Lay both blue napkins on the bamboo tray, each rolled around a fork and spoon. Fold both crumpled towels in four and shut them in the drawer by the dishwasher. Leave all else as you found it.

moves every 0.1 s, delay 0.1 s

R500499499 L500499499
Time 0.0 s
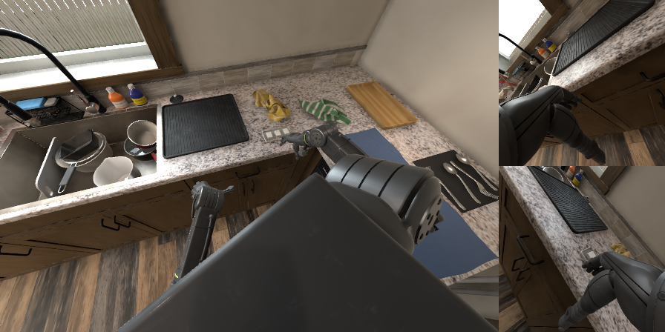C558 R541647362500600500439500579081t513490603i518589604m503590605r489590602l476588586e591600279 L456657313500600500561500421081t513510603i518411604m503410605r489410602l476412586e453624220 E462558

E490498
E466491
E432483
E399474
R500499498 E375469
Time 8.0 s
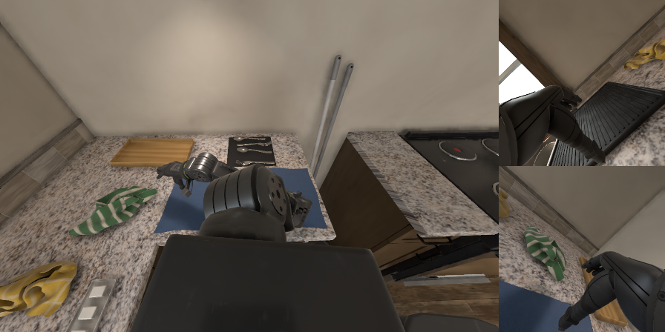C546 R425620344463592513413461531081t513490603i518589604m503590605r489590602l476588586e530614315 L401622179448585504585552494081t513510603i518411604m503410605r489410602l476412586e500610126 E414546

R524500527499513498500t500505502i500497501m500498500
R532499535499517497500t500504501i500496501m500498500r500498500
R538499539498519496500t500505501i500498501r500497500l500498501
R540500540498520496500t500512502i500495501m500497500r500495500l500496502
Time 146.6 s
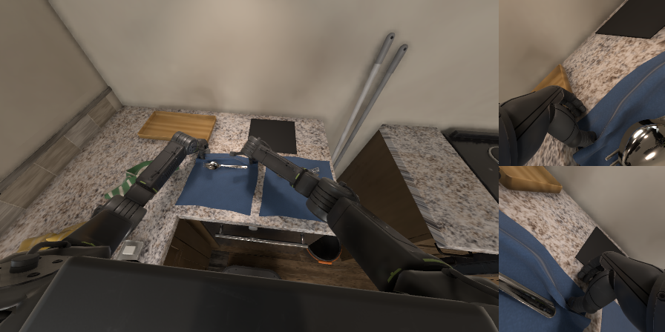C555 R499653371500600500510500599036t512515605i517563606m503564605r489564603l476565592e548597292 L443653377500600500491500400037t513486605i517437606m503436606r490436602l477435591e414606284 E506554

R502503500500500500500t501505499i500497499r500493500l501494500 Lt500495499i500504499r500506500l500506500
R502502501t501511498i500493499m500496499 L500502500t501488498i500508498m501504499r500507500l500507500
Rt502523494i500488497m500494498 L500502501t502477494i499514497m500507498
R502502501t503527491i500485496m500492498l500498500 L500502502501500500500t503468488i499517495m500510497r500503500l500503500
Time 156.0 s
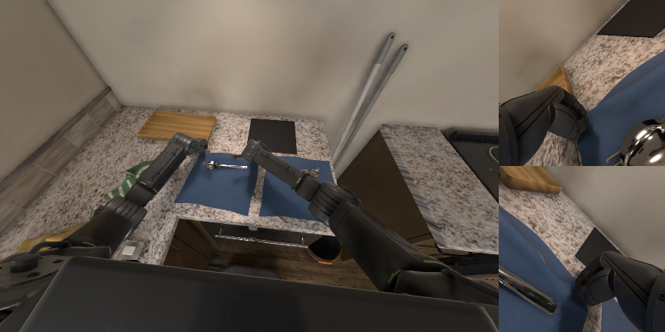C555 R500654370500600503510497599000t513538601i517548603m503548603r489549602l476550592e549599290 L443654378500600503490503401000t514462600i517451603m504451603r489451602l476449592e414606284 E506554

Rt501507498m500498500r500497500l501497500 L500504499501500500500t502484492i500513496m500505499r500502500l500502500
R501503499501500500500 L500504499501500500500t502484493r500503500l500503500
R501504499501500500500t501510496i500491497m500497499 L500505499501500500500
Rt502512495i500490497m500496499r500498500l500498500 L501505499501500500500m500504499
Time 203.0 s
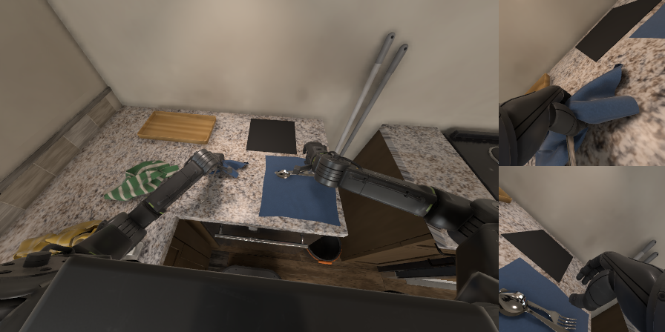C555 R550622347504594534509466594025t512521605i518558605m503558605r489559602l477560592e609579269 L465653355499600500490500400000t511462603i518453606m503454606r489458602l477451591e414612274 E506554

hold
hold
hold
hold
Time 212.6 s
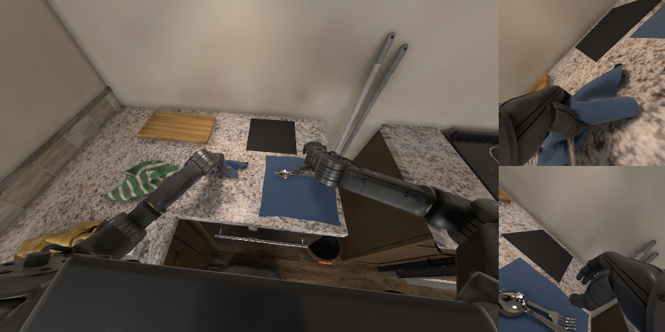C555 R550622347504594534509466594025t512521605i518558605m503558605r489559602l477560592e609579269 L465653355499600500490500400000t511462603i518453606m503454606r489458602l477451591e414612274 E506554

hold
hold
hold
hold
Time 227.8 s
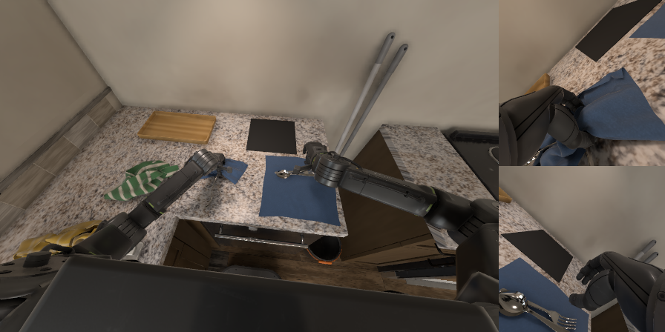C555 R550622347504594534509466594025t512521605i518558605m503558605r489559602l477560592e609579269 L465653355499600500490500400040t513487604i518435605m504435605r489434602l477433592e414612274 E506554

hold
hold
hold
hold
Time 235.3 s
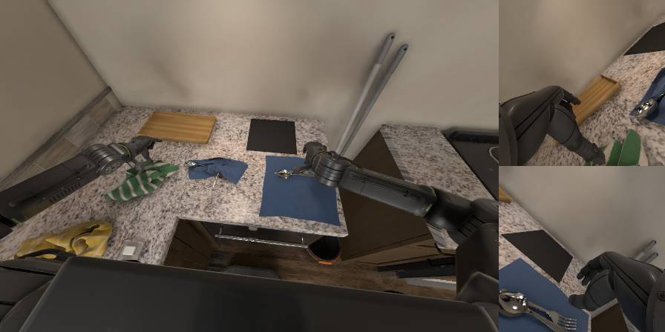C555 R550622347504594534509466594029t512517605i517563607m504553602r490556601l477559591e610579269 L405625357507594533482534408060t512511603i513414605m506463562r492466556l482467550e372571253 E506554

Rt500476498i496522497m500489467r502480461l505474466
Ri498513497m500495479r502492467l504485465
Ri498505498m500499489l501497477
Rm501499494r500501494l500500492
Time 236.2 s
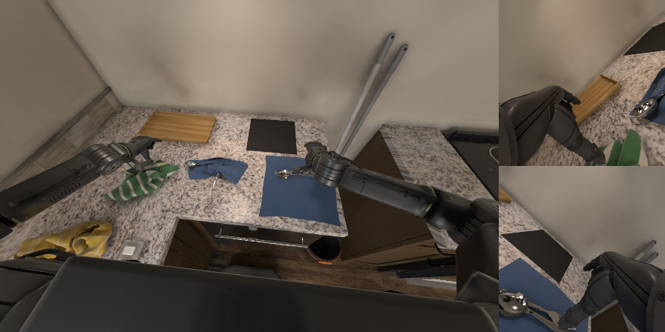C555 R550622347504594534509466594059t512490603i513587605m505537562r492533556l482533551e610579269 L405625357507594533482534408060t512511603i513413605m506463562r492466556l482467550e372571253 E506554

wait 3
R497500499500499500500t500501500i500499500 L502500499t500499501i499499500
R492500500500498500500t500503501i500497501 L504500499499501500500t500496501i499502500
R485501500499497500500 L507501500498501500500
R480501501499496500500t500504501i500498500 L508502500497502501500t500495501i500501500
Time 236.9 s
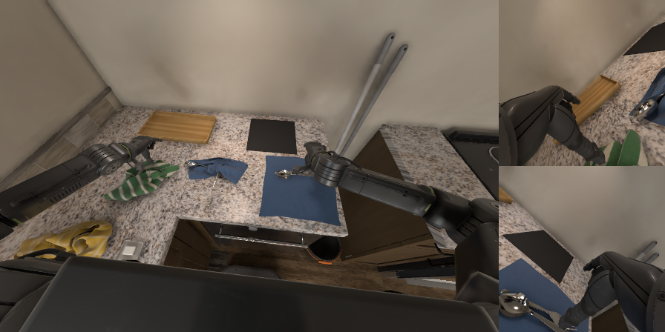C555 R549622348504594534508466594058t512491603i513585605m505537562r492533556l482533550e609579269 L405625357507594533482534408059t512510603i512413604m506463562r492466556l482467550e372572253 E506554

R476502501498495501500t500509502i500495501r500500499l500500499 L510503501497501501500t500496501i500504501
R475503501498494501500t500503500i500499500r500501500 L510504501497502501500t500496500i500505500
R475504500498494501500t500505501i500498500e486503515 L512504501497501500500t500495501i500507501
R475505500498494500500t500513501i500491501m500500498r500501498l500500498 L512505500496502501500t501487502i501513502m500500498r500500498l500500498
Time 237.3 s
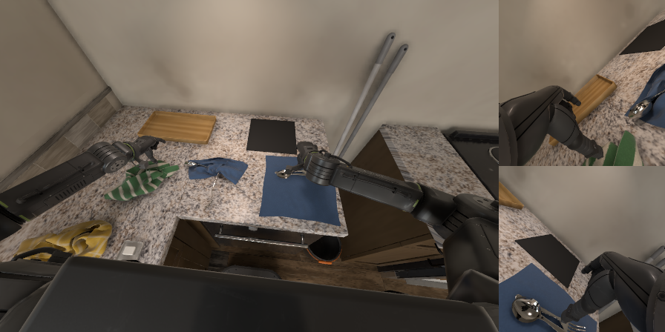C555 R541623348501595532503468595047t512498605i513578607m505537562r492534555l482533550e606581273 L408626357507595530480530407051t512504604i512418605m506463562r492466556l482467550e373574255 E506554

R474505501498494500500t500501499i500503498m499500500r499500500l500500501 L513505500496501501500t500498498i500502497m499500500r499500500l501500500
R474506501497494500500t500500495i500506497m500500501 L513505500496501501500t500496499i500502500r499500500
R474506501497494500500t500497493m500500501r500499501 L513506501497501501500t500488500i500510500m500500499r500500499l500500499
R474507501497494500500t500500493i500502494 L513506500497501501500t500503497i500500494m500500501r500500501l500500501
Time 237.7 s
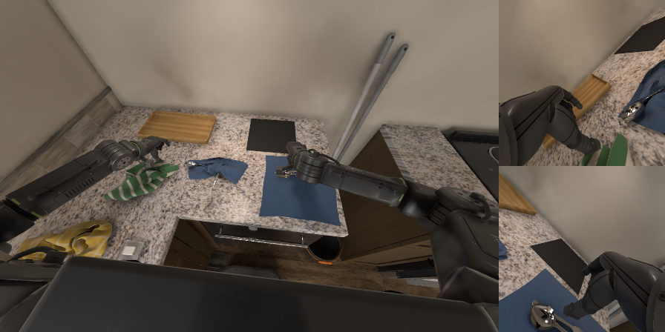C555 R533625349499596530497470595041t513502604i513576607m505537562r491534555l482533550e601583278 L412628358506597525478526406041t513497604i513425604m505463562r491466555l482467550e375577257 E506554

R473507501497494500500t500503493i500498493 L514506501497501501500t500502493
R474508501497494500500t500505493i500497494 L514506500496501501500i500494493m500500501r500500501
R473508501496494500500i500497494e482502514 L515507500496501501500t500500493i500500494
R473508501496494500500t500505495i500496494e481502514 L515507500496501501500t500496493i500503494
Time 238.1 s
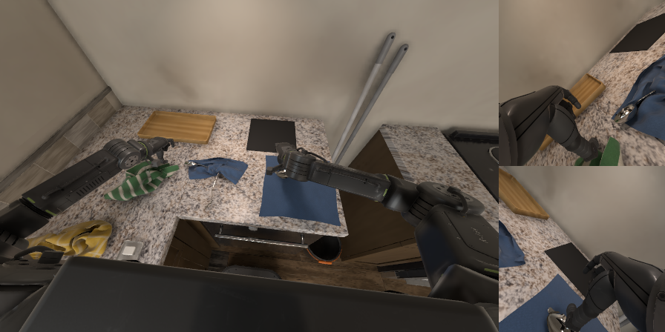C555 R523627349498597526490474596039t513505595i513576600m505537562r492533555l482533551e595585282 L416630358505598521477522405039t513496599i513426599m505463562r491466556l482467550e377581260 E506554

R473508501496494500500i500496494e481502514 L516508499496501501500t500495493i500504494
R473509501497494500500t501505498i500496495e480503513 L515507500496500501500t500495495i500504496
R473509501497493500500i500495497 L516508500496500501500t500496497i500504498
R472509501496493500500t500505500i500495499 L516508500496500501500t500495499i500504499r500500499l500500499
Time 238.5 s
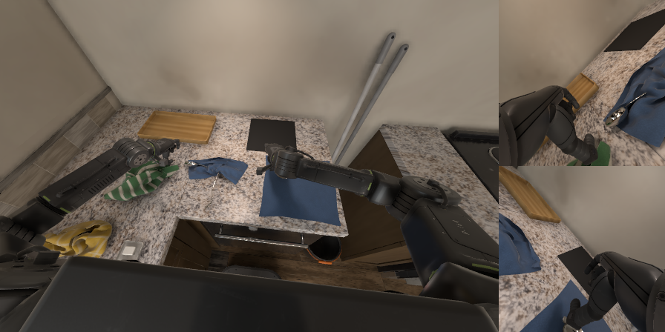C555 R514630350496598521483479596031t513510591i513570593m505537562r492533555l482533551e589585286 L421633358504599516476517404032t513491591i513431592m505463562r491466556l482467550e380585262 E506554

R472510501496493500500i500495500 L517509499496500501500t501488498i502511497m500500497r500500498l500500498
R471512501495493499500i500497500l501500499 L517509499496500501500t500496500i500504500m500501500r501500500l501500500
R471513501495493499500t501509498i502491497m500500498r500501498l501500498 L518509499496500501500t500498500i500503501m500500501r500500501l500500501
R471514501495493499500t501502500i501496500m500499500r500501500l501500500 L519510499496500501500t500501501i500502502r500500501l500500501
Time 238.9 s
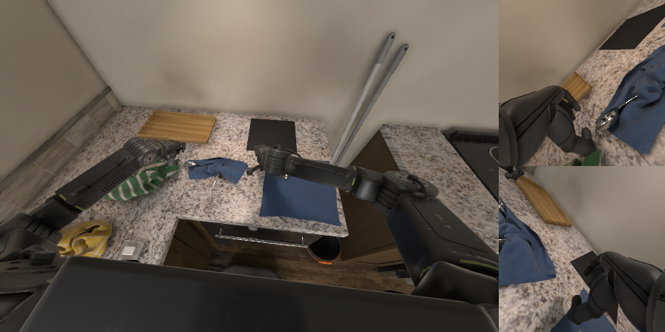C555 R504634351496599516476484596023t513515591i513565592m505537562r492533555l482533550e582586290 L426636358503599512476512404018t513482590i514440590m505463561r492466554l482467549e383589265 E506554

R471515501495493499500t501501500i501496501m500500501r500500501 L519511499496500501500
R471516501495493498500t500499501i500497502m500500501r500500501l500500501 L520512499496500501500t501498500i501505500
R470517501495492498500t500501500e469499511 L520513499496500501500t501495500
R470517500494492498500t500503500i500495500 L520513499496500501500i501504500
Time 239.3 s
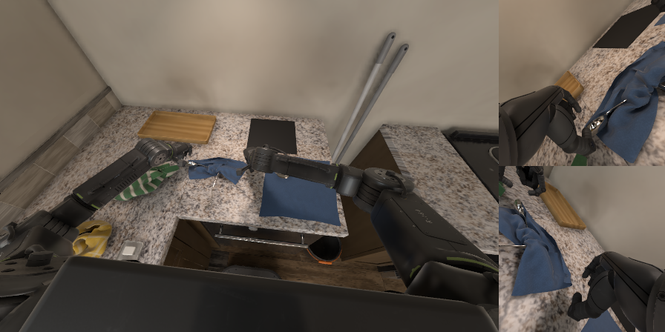C555 R494640351497600509468490594017t514518591i514559592m505536562r492534556l483533550e572588293 L432640358502600507476507403018t513483591i514442592m505463563r492466556l482467550e387593268 E506554

R472516501495493498500t501504500 L519512499496500501500i500503500
R475515500495494498500t500504500i500497500 L518511498497500501500t500497500i500503500
R480511500496495499500t500504500 L514508499498500501500t500497500
R486508500497496499500t500503500 L511506498498500501500t500497500
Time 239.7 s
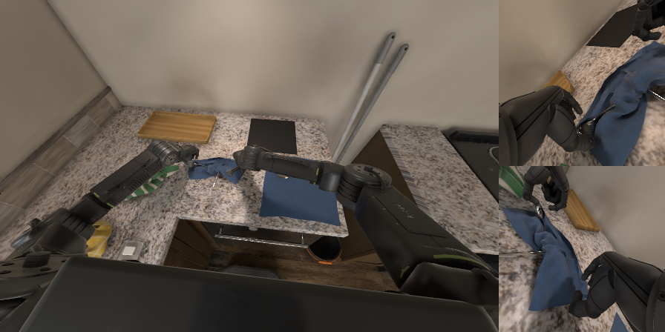C555 R485646351499600502460497591011t514522591i515554592m505537562r492534555l482533550e562588296 L438645358501600502476502403011t514478591i515446592m505463563r492466556l482467550e392597271 E506554

R492504499t500501499i500497499 Lt500498499i500504499m500500499
Rt501506497i502492496m500500498r500500498l500500498 Lt501493496i502509496m500500497r500500498l500500498
R500500499t500500499i500499500m500500501r499500500l500500499 Lt500501500i500501500m500501500r499500500l501500500
Rt500500501i499502501m500500501r500500501l500500501 L501499499t500501501i499497501m500500501r500500501
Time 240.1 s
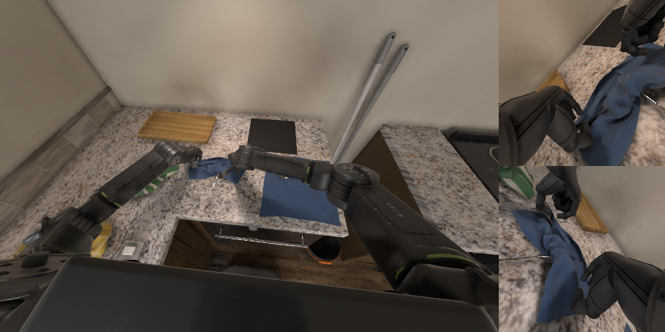C555 R481648352500600500456500590006t514525590i515551591m505537562r492534555l482533550e558588297 L441647358500600500476500403005t514474590i515450590m505463561r492466555l482467550e394598272 E506554

Ri499504502m500500501r500500501l500500501 Lr500500501l500500501
hold
Ri500501500
hold
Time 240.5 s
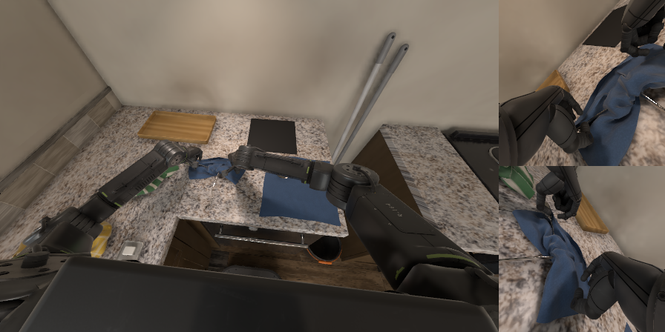C555 R481648352500600500456500590007t514525591i515553592m505536562r492534555l482533550e557588297 L441647358500600500476500403007t514475591i515447591m505463562r492466556l482467550e394598272 E506554

R502499499 L502499499
hold
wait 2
R501501498 L501501499
R501504498 L501503499
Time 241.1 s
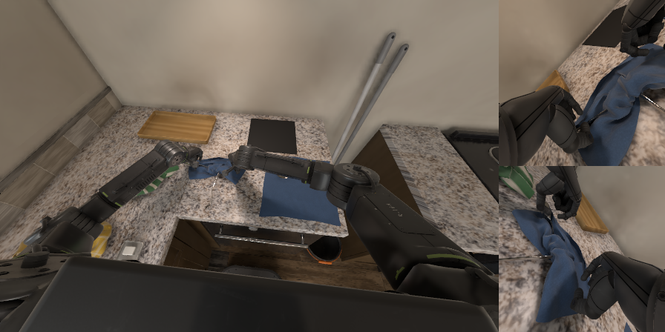C555 R481648352500600500456500590007t514525591i515553592m505536562r492534555l482533550e558588297 L441647358500600500476500403007t514475591i515447591m505463562r492466556l482467550e394599272 E506554

R501507498 L501506500
R501509499 L501508500
R501510499 L501509501
R501511498 L501509500
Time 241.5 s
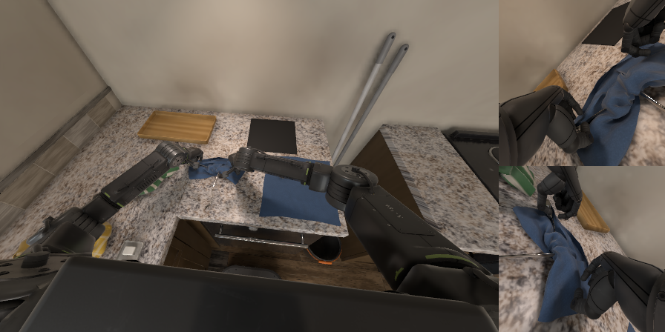C555 R481650352500600500456500590007t514525591i515553592m505536562r492534555l482533550e557589296 L441649359500600500476500403007t514475591i515447591m505463562r492466556l482467550e395599272 E506554

R500510498 L500508499
R500508498 L500507499
R501506499 L501505499
R501505499 L501504499
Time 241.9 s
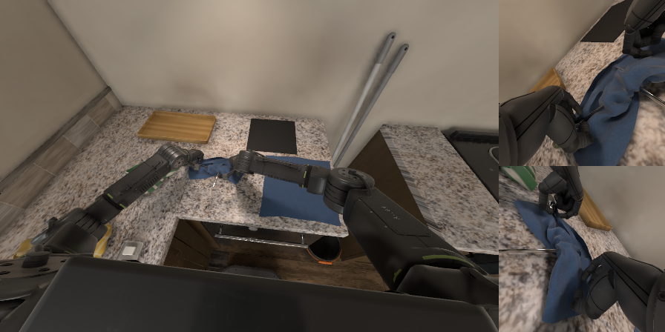C555 R481654352500600500456500590007t514525591i515553592m505536562r492534555l482533550e556590295 L441652359500600500476500403007t514475591i515447591m505463562r492466556l482467550e396600272 E506554

hold
hold
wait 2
Lt500495500i500505500
hold
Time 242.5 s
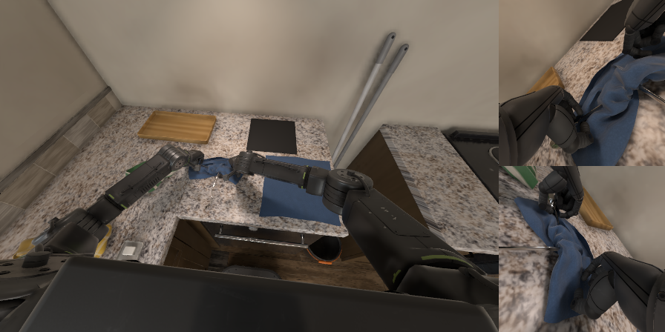C555 R481655352500600500456500590007t514525591i515553592m505536562r492534555l482533550e556591295 L441653359500600500476500403007t514475591i515447591m505463562r492466556l482467550e396601272 E506554

Lt500495500i501505500
Li501505500
Lt500498500i501505500
Lt500498500i500505500
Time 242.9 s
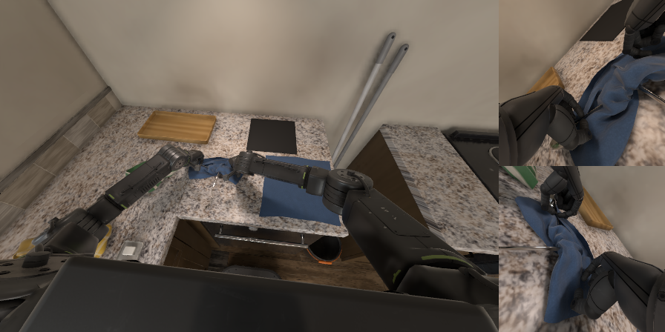C555 R481655352500600500456500590007t514525591i515553592m505536562r492534555l482533550e556591295 L441653359500600500476500403000t514470591i516452592m505463562r492466556l482467550e396601272 E506554

Lt500497500i500505499
Lt500496500i500505499
Lt500501499i501505498
Lt500498498i500503498
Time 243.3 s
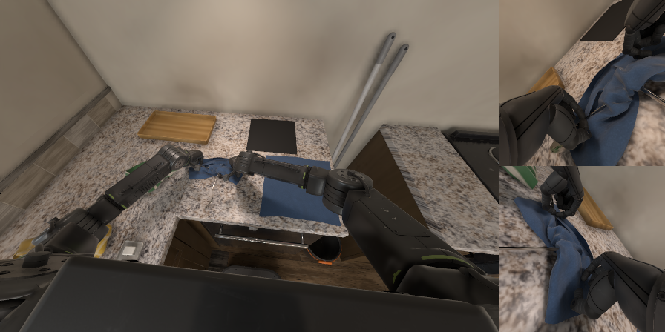C555 R481655352500600500456500590007t514525591i515553592m505536562r492534555l482533550e556591295 L441653359500600500476500403000t514468591i516456593m505463562r492466556l482467550e396601272 E506554

Lt501494497i501505496m500500498r500500498l501500498
Lm500500497
Lr500500497
Li501505497m500500497l501500498
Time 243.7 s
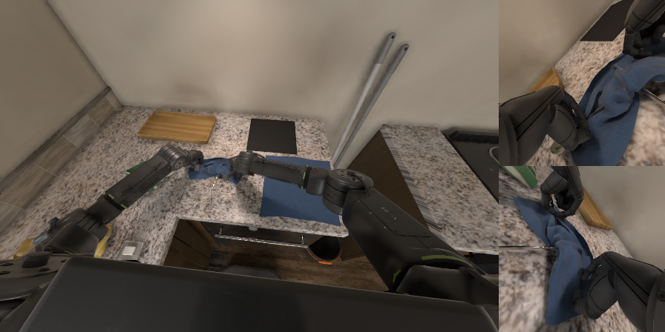C555 R481655352500600500456500590007t514525591i515553592m505536562r492534555l482533550e556591295 L441653359500600500476500403000t515469591i516457592m505463560r492466554l482467548e396601272 E506554

Lm500500497r500500498
Lr500500498l500500498
Lm500500497r500500498l500500498
Lr500500498
Lm500500498r500499498l500499498
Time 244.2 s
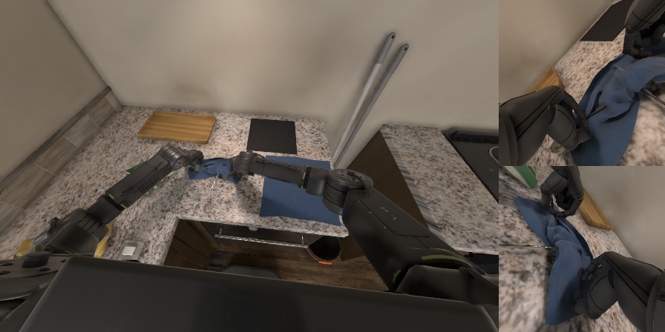C555 R481655352500600500456500590007t514525591i515553592m505536562r492534555l482533550e556591295 L441653359500600500476500403000t515469591i516457592m505463556r492467551l482467546e396601272 E506554

Lm500499498
hold
Lr500499499l500499499
R501500499
hold
hold
hold
R501500499
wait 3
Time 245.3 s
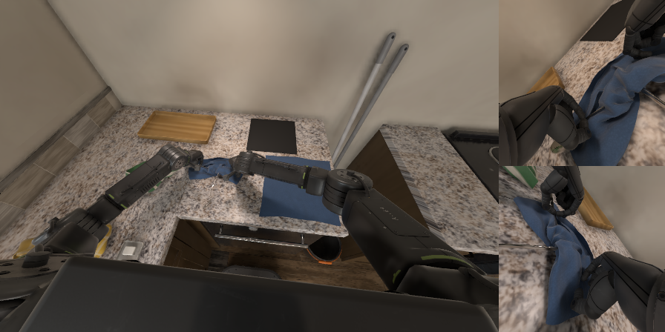C555 R481655352500600500456500590007t514525591i515553592m505536562r492534555l482533550e555591295 L441653359500600500476500403000t515469591i516457591m505462554r492465549l482465544e396601272 E506554

R501500498 L500500499
L499500499
L497499500
L496499500
L496499501
R500500499 L496499501
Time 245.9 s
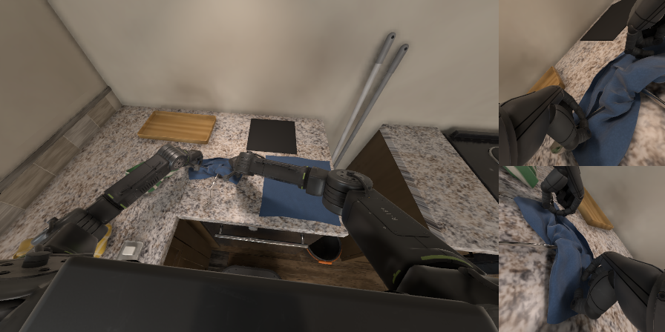C555 R481656352500600500456500590007t514525591i515553592m505536562r492534555l482533550e555591295 L440653359500600500476500403000t515469591i516457591m505462554r492465549l482465544e396600272 E506554

L495499501
R501500499 L495499500
R501500499 L495499500
L496499500
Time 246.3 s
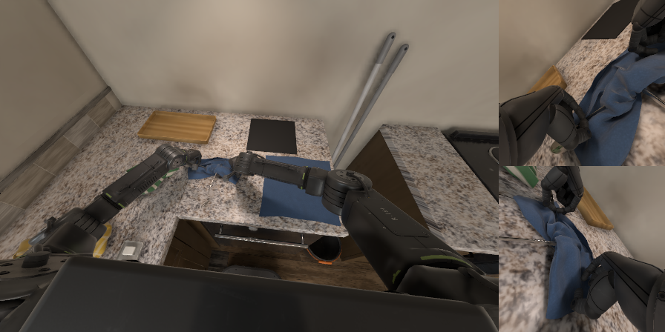C555 R481656352500600500456500590007t514525591i515553592m505536562r492534555l482533550e555592295 L438653360500600500476500403000t515469592i516457591m505462554r492465549l482465544e395600272 E506554

R501500499 L496499500
R501500499 L496499501
L496499501
R501500499 L495499501
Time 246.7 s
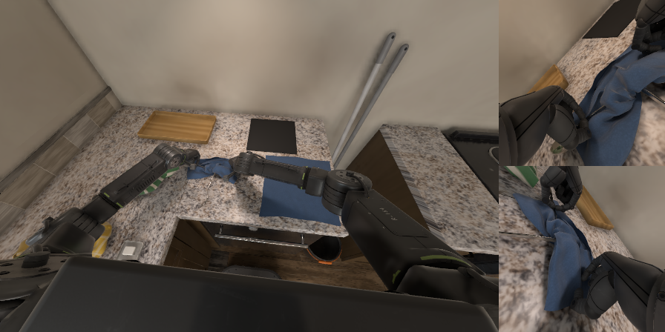C555 R481656352500600500456500590007t514525591i515553592m505536562r492534555l482533550e555592295 L437653360500600500476500403000t515469592i516457591m505462554r492465549l482465544e395599272 E506554

L495499500
R501500499 L495499500
L496499500
L496498500
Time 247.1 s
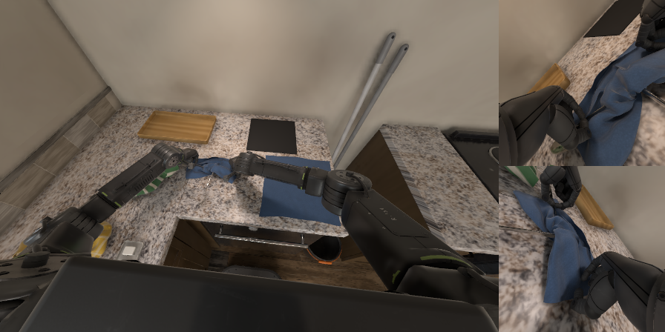C555 R481656352500600500456500590007t514525591i515553592m505536562r492534555l482533550e555592295 L435653361500600500476500403000t515469592i516457591m505462554r492465549l482465544e394599272 E506554

R501500498 L496498501
L496498501
hold
R501500499 L498499499
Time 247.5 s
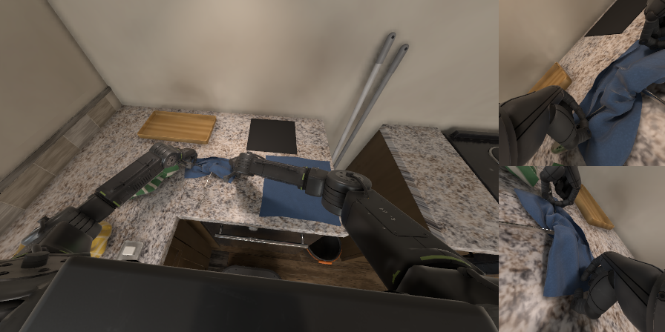C555 R481657352500600500456500590007t514525591i515553592m505536562r492534555l482533550e555592295 L433653361500600500476500403000t515469592i516457591m505462554r492465549l482465544e394598272 E506554

L500499499
L500499499
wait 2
R501500499
Rt501500500
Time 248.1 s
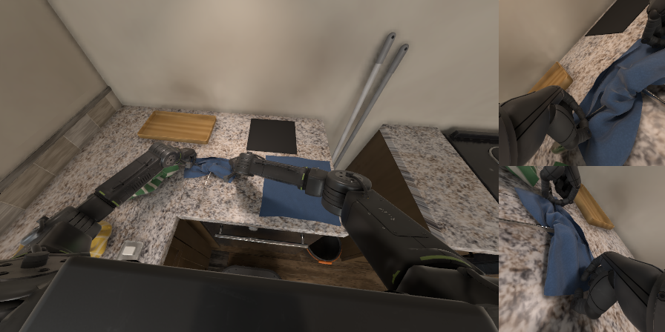C555 R481657352500600500456500590007t515525590i515553591m505536562r492534555l482533550e555592295 L433652361500600500476500403000t515469592i516457591m505462554r492465549l482465544e394598272 E506554

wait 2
R501501499
R501500499t500501500
hold
R501497499i499501501
R500492499
R499486500
R498481500t500499500
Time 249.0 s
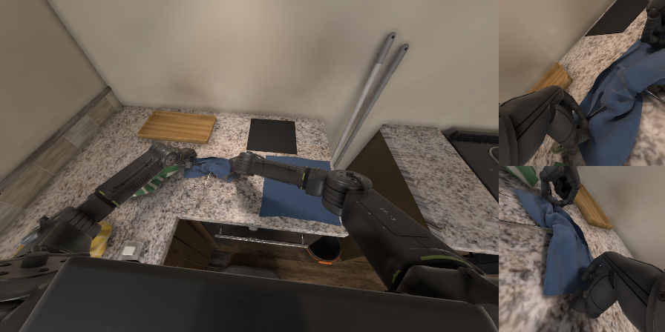C555 R481656352500600500456500590006t515526590i515554592m505536562r492534555l482533550e555592295 L433653361500600500476500403000t515469592i516457591m505462554r492465549l482465544e394598272 E506554

R495483502i500499499
R492488504
R487494507
R482497510
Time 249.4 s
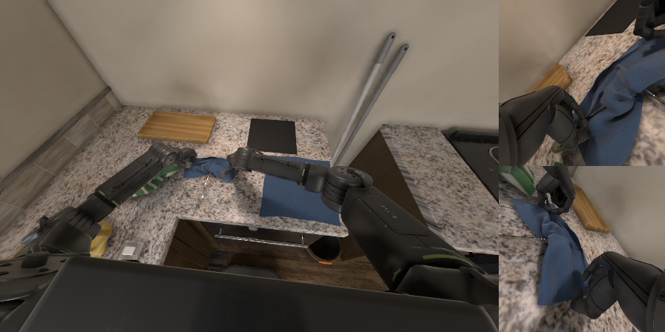C555 R479651353500600500456500590007t515525590i515553591m505536562r492534555l482533550e555590296 L433652361500600500476500403000t515469592i516457591m505462554r492465549l482465544e394598272 E506554

R479498511
R479498511
R484501508
R490504504
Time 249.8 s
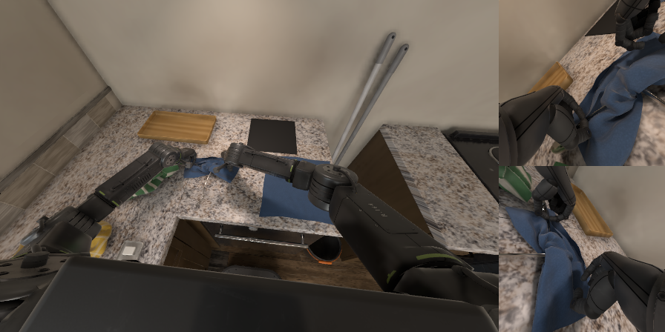C555 R472651357500600499456501590007t515525590i515553591m505536562r492534555l482533550e546589297 L433653361500600500476500403000t515469592i516457591m505462554r492465549l482465544e394598272 E506554

R496509501
R499514500
R500515499
R500514499
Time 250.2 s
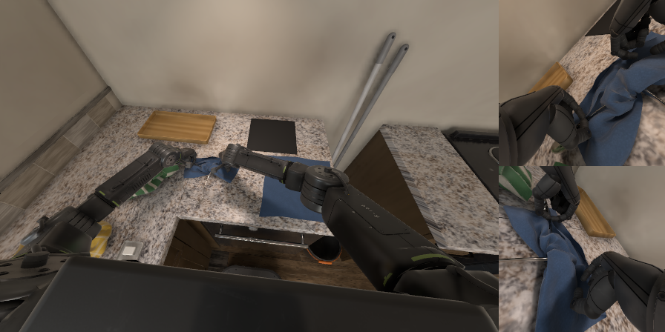C555 R470654358500600499456500590007t515525590i515553591m505536562r492534555l482533550e541589296 L433652361500600500476500403000t515469592i516457591m505462554r492465549l482465544e394598272 E506554

R501509499
hold
hold
hold
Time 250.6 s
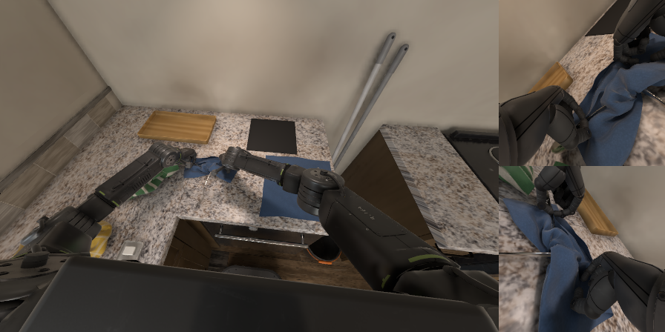C555 R470657358500600500456500590007t515526590i515553591m505536562r492534555l482533550e539590295 L433652361500600500476500403000t515469592i516457591m505462554r492465549l482465544e394598272 E506554

Ri500501501
hold
Rt499500501
hold
hold
hold
Ri499501501
Rt500499501
hold
hold
Rt500499502
hold
R501500499
Ri500501501
Rt500498501
hold
Ri499501501
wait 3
L500499499
L499499500500501500500
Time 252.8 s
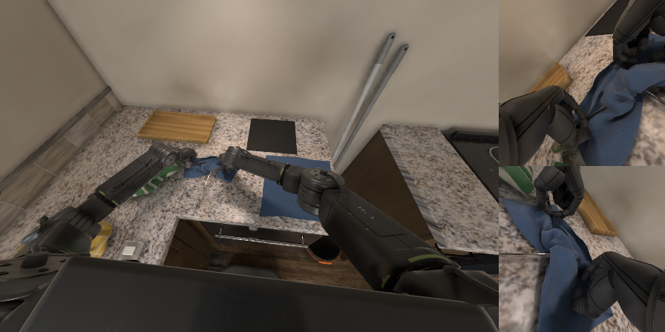C555 R470657358500600500456500590007t514525591i515553592m505536562r492534555l482533550e539590295 L433652362500600500476500403000t515469592i516457591m505462554r492465549l482465544e394598272 E506554

L497499501
Rt500499500 L496498502500502500500
Ri500501500 L495498503
L495498503500502500500
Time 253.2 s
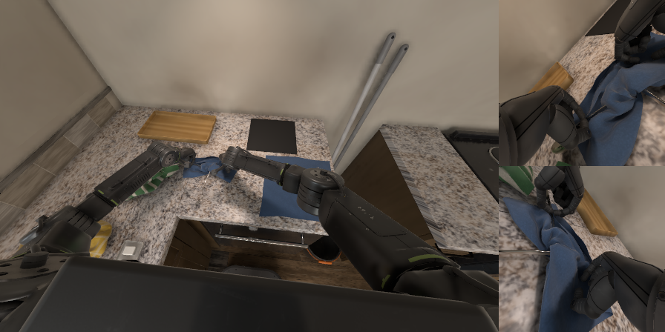C555 R470657358500600500456500590007t514525591i515553592m505536562r492534555l482533550e539590295 L432652362500600500474500403000t515469592i516457591m505462554r492465549l482465544e394597273 E506554

L494499502500502500500
L494499502
R501500498 L494499502500502500500
L495498502
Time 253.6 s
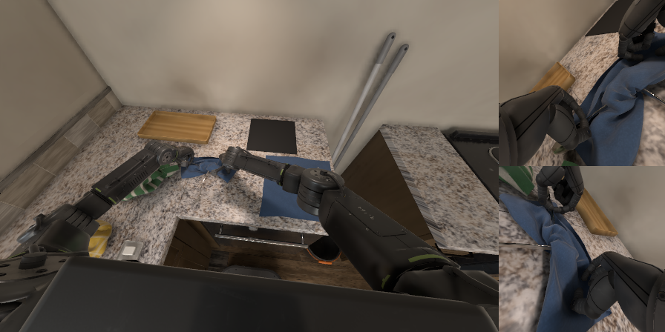C555 R470657358500600500456500590007t515525590i515554591m505536562r492534555l482533550e539590295 L430652363501600500472500404000t515469592i516457591m505462554r492465549l482465544e393596273 E506554

L495498502500502501500
L495498502501502501500
L494498502
L494499502500502500500
